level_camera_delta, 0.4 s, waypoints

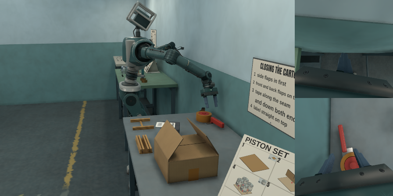R 435 543 1658, 15 91 -39, -93 -1 -37, 60. L 324 384 2440, 49 87 -2, -3 0 -100, 0. Base. Camera 667, 0 28 96, 100 1 0

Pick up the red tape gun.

R514567475501503500500 L500500500 B500500500
